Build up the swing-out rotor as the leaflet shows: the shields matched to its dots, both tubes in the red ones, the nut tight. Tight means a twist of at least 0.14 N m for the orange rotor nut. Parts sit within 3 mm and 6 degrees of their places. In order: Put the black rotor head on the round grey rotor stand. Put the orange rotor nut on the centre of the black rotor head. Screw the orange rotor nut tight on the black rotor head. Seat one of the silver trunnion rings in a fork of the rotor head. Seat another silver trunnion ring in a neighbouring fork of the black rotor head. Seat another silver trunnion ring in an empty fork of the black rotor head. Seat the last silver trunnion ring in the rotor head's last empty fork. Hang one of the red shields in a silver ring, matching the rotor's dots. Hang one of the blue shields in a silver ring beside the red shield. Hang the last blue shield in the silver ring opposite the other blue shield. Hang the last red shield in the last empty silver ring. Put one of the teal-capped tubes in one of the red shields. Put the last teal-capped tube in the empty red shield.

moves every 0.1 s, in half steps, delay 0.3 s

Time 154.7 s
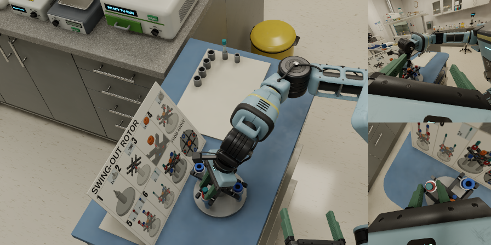C553 R480815417454588484469501595032e550775488 L543766376490506599592537507110e586822290

hold
R500484500
R499464502
R502436507500502500500
R505422521500504500500
R507434554500510500500
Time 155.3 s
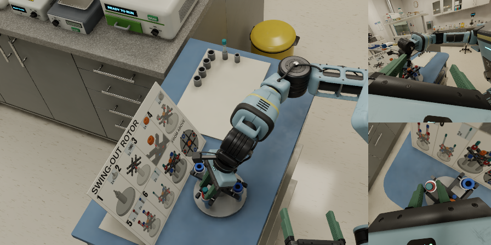C553 R480813417454588484469501595032e550774487 L543766376490506599592537506110e586822290

R511464588500516500500e521480562
R511490605500518500500e527490575
R513504608502520501500
R513510606502520501500
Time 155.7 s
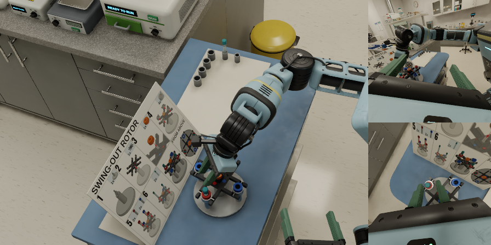C553 R481799425453588487474500597032e553767495 L543766376490506599592538507110e586822290

R513512606500520500500
R514510608499520502500
R514510610499520502500
R514510608500520500500
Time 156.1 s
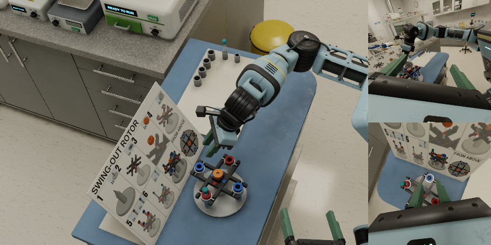C553 R484799446451587494487500599032e558768507 L543766376490506599592537507110e586822290

R513510606502520501500
R513510608502520501500e545504549
R514510608500518500500e550504549
R514508608500518500500e548510544
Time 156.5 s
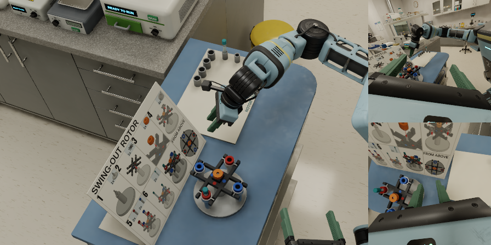C553 R487802472450587502504500600032e570772525 L543766376490506599592537507110e586822290

R514510608502520501500e547510539
R513510606501520503500e545506534
R515510606499520502500
R514512608500520500500
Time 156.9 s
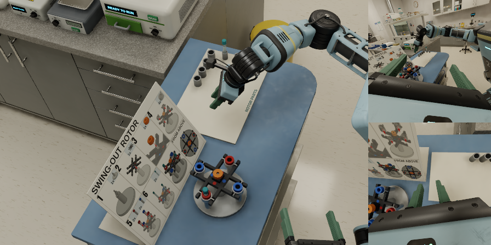C553 R490804493450586508516500599032e578773533 L543766376490506599592538507110e586822290

R514510608502520501500
R515508606501520503500
R515508606499520502500
R514508608500520500500
